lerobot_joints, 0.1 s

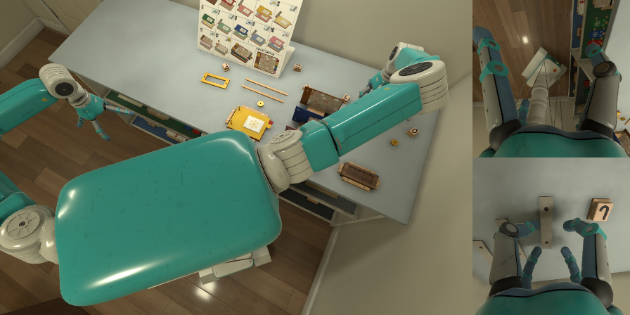R joints 40 100 -86 63 129 -57 -27, 261 -762 42, -1 1 -100, 98 -21 -1, 53, tips 0 -33 123, 33 0 123, 0 33 124, -33 0 123. L joints 78 59 -69 111 -89 88 62, 431 216 159, 0 0 -100, 100 -10 0, 124, tips 0 69 123, 93 0 111, 0 -69 123, -95 0 110. Torso joints 438. Base. Camera -101 -141 845, 35 -5 -94, -30 -95 -6
{"right_j1.pos": 40.4, "right_j2.pos": 100.1, "right_j3.pos": -86.1, "right_j4.pos": 62.8, "right_j5.pos": 128.7, "right_j6.pos": -56.8, "right_j7.pos": -27.4, "right_grip.pos": 42, "right_thumb_x.pos": 0.0, "right_thumb_y.pos": -33.1, "right_thumb_z.pos": 123.2, "right_index_x.pos": 32.9, "right_index_y.pos": 0.0, "right_index_z.pos": 123.1, "right_middle_x.pos": 0.0, "right_middle_y.pos": 33.1, "right_middle_z.pos": 123.5, "right_ring_x.pos": -32.8, "right_ring_y.pos": 0.0, "right_ring_z.pos": 123.4, "left_j1.pos": 78.0, "left_j2.pos": 59.3, "left_j3.pos": -69.3, "left_j4.pos": 110.8, "left_j5.pos": -88.6, "left_j6.pos": 88.3, "left_j7.pos": 61.8, "left_grip.pos": 98, "left_thumb_x.pos": 0.0, "left_thumb_y.pos": 68.8, "left_thumb_z.pos": 123.1, "left_index_x.pos": 92.9, "left_index_y.pos": 0.0, "left_index_z.pos": 111.5, "left_middle_x.pos": 0.0, "left_middle_y.pos": -68.8, "left_middle_z.pos": 122.8, "left_ring_x.pos": -94.9, "left_ring_y.pos": 0.0, "left_ring_z.pos": 109.7, "t1.pos": 438.0, "forward.pos": 0.0, "left.pos": 0.0, "turn_left.pos": 0.0}

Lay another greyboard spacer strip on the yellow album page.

{"right_j1.pos": 40.1, "right_j2.pos": 100.1, "right_j3.pos": -86.2, "right_j4.pos": 62.9, "right_j5.pos": 128.9, "right_j6.pos": -56.4, "right_j7.pos": -27.3, "right_grip.pos": 42, "right_thumb_x.pos": 0.0, "right_thumb_y.pos": -33.2, "right_thumb_z.pos": 123.2, "right_index_x.pos": 33.0, "right_index_y.pos": 0.0, "right_index_z.pos": 123.0, "right_middle_x.pos": 0.0, "right_middle_y.pos": 33.3, "right_middle_z.pos": 123.5, "right_ring_x.pos": -32.9, "right_ring_y.pos": 0.0, "right_ring_z.pos": 123.4, "left_j1.pos": 78.1, "left_j2.pos": 59.3, "left_j3.pos": -69.3, "left_j4.pos": 110.8, "left_j5.pos": -88.6, "left_j6.pos": 88.3, "left_j7.pos": 61.8, "left_grip.pos": 98, "left_thumb_x.pos": 0.0, "left_thumb_y.pos": 68.2, "left_thumb_z.pos": 123.1, "left_index_x.pos": 96.5, "left_index_y.pos": 0.0, "left_index_z.pos": 108.0, "left_middle_x.pos": 0.0, "left_middle_y.pos": -68.7, "left_middle_z.pos": 122.9, "left_ring_x.pos": -97.1, "left_ring_y.pos": 0.0, "left_ring_z.pos": 107.6, "t1.pos": 438.0, "forward.pos": 0.0, "left.pos": 0.0, "turn_left.pos": 0.0}
